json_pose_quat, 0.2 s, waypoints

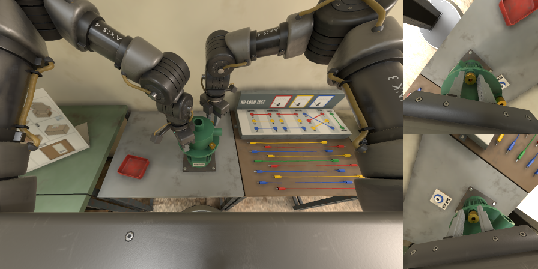R 510 -49 218, 0 0 -100, -70 -71 0, 30. L 389 67 217, 0 0 -100, 86 51 0, 30. Base. Head 0 55. Camera 122 -2 667, 57 0 -82, 0 -100 0
{"right": {"position": [0.510, -0.049, 0.218], "rotation": [0.000, 0.925, -0.381, -0.001], "gripper": 0.030}, "left": {"position": [0.389, 0.067, 0.217], "rotation": [0.002, -0.496, -0.868, 0.001], "gripper": 0.030}, "base": [0.000, 0.000, 0.000], "head": [-0.002, 0.960]}

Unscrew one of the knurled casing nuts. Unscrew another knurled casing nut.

{"right": {"position": [0.504, -0.047, 0.218], "rotation": [0.000, 0.916, -0.401, -0.001]}, "left": {"position": [0.389, 0.069, 0.218], "rotation": [0.001, -0.495, -0.869, 0.001]}, "head": [0.002, 0.959]}
